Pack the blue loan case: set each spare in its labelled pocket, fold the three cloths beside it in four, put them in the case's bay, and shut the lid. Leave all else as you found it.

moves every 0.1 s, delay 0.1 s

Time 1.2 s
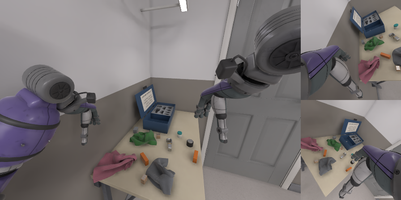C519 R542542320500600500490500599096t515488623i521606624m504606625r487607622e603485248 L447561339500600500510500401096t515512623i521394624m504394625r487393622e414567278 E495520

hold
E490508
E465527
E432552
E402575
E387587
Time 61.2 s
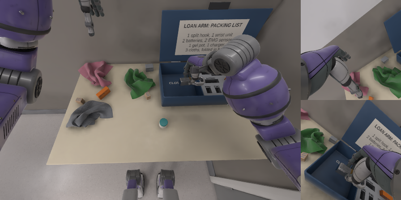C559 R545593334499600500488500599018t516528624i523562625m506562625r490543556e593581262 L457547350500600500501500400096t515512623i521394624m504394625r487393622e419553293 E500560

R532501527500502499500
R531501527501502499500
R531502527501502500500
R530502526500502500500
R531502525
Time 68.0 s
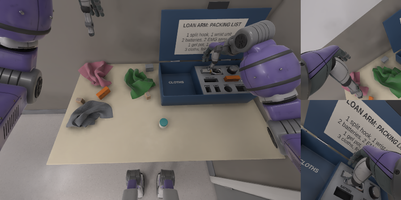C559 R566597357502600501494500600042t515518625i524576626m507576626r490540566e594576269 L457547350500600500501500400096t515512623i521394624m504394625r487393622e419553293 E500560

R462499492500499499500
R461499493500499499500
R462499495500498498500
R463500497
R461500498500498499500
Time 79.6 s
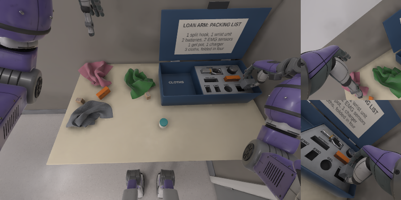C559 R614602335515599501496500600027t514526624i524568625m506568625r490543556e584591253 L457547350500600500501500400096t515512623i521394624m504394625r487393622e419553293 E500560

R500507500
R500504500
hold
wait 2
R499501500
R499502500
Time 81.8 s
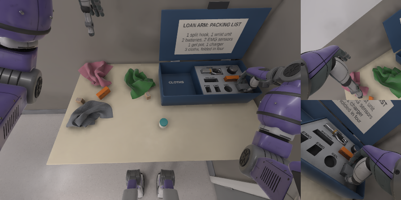C559 R613610335515599501496500600027t515526624i524568625m506568625r490543556e582593251 L457547350500600500501500400096t515512623i521394624m504394625r487393622e419553293 E500560

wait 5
Rt500510498i499494499m500496499
Rt500502500i500499500m500499500
Rt500499500i500501500m500501500
Rt500499500i500502500m500502500
Rt500498500i500502500m500502500
Rt500498500i500503500m500503500
Rt500497500
Rr500499504
Rt500499500r500498506
Rr500497507
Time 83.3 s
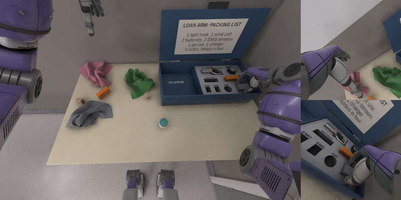C559 R613610335515599501496500600036t515521625i524572626m506573626r490542558e582593251 L457546350500600500501500400096t515512623i521394624m504394625r487393622e419553293 E500560

Rm500499500r500499505
Rr500500504
R500499500
R500496500r500500502
R500492500
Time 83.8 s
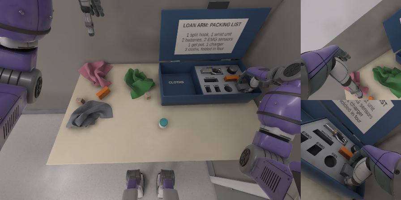C559 R613609335515599501496500600036t515521625i524572626m506572626r490541565e582593251 L457547350500600500501500400096t515512623i521394624m504394625r487393622e419553293 E500560

R500489500
R500486500
R500485500
R499484500
R497485500
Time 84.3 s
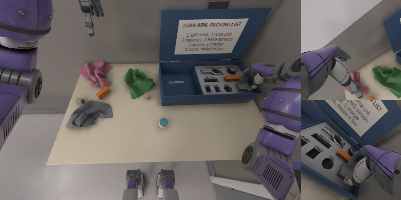C559 R613603335515599501496500600036t515521625i524572626m506572626r490540566e584591253 L457547350500600500501500400096t515512623i521394624m504394625r487393622e419553293 E500560

R496487500
R496490500
R497493500
hold
hold
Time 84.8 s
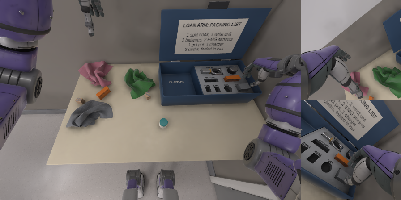C559 R611597335515599501496500600036t515521625i524572626m506572626r490540566e585590255 L457547350500600500501500400096t515512623i521394624m504394625r487393622e419553293 E500560

hold
R493500498499498501500t500497500i500503500m500504500
R485500496499496501500t500494500i500506500m500507500
R476500494500495501500
R470500491500494502500
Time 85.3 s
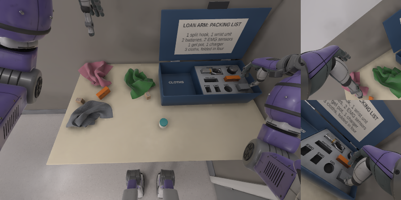C559 R607597333514599501492501600044t515518625i524576626m506577626r490540566e583592253 L457547350500600500501500400096t515512623i521394624m504394625r487393622e419553293 E500560

R466501489499493502500
R463501488499492502500e485509494
R463501488499492503500
R462501488499492503500
R464502488499492503500
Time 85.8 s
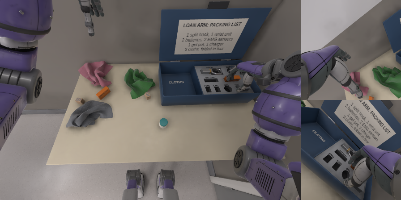C559 R588597327510600501479501598048t515516625i524578626m506579626r490540566e576596249 L457546350500600500501500400096t515512623i521394624m504394625r487393622e419553293 E500560

R464502487500492503500
R464502486500492502500
R464502486499492502500
R465502486499492502500e496503489
R464502485499491503500e501502487
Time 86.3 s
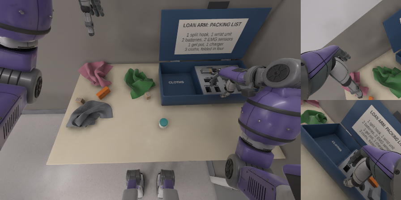C559 R569598320506600502465500593048t515515625i524578626m506579626r490540566e571599243 L457546350500600500501500400096t515512623i521394624m504394625r487393622e419553293 E500560

R465503485499491502500e508500485
R465504484499491502500e506500486
R465506483499491502500
R465507483499491502500
R465507483499491502500
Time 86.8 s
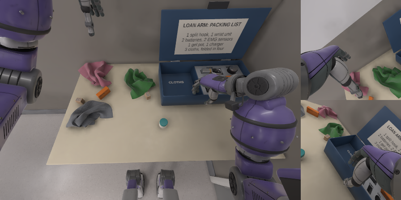C559 R550600311503600501450501586048t515515625i524578626m506579626r490540566e571600236 L457546350500600500501500400096t515512623i521394624m504394625r487393622e419553293 E500560

R466508482499491501500
R467509482499491501500
R467510482499490502500e496501486
R468511483500491502500e503499486
R468513482500492501500e501500486
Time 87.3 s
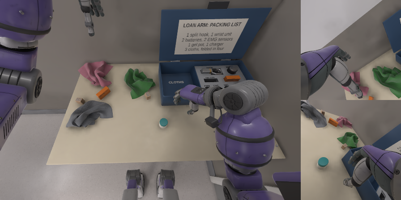C559 R532605302501600500435500576048t515515625i524578626m506579626r490540566e568601229 L457547350500600500501500400096t515512623i521394624m504394625r487393622e419553293 E500560

R467515481499494501500e492502483
R468516481499495501500
R477520486
R487524492500498500500
R494523496
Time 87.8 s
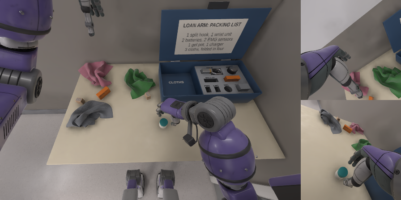C559 R517615293500600499429501570048t515515625i524578626m506579626r490540566e565601220 L457547350500600500501500400096t515512623i521394624m504394625r487393622e419553293 E500560

R498520499
R499512500
hold
hold
hold
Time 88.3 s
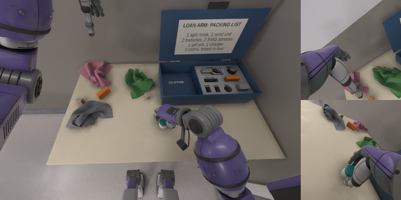C559 R516621292500600499428500570048t515515625i524578626m506579626r490540566e565601217 L457547350500600500501500400096t515512623i521394624m504394625r487393622e419553293 E500560

Rt500508500i500494500m500494500
hold
Ri500494500m500494500
Rt500506500i500494500m500494500
Rt500505500i500494500m500494500
Rt500502500i500493500m500494500
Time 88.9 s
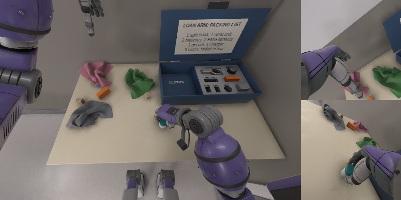C559 R516621292500600499428500570031t515524625i524570626m506571626r490540566e565601217 L457547350500600500501500400096t515512623i521394624m504394625r487393622e419553293 E500560

Rt501504499i500498499m500498499
Rt501509498i499497499m500497498r500500498
Rt502515496i499496498m500496497r500500497
Rm500495498
Rt501513497i499493498m500493498r500500497
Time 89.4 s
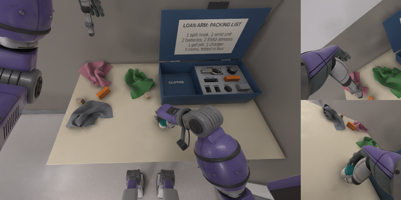C559 R516621292500600499428500570029t515525624i524569625m506570625r490541564e565601217 L457547350500600500501500400096t515512623i521394624m504394625r487393622e419553293 E500560

Rr500500497
hold
Rr500500497
hold
R501495500
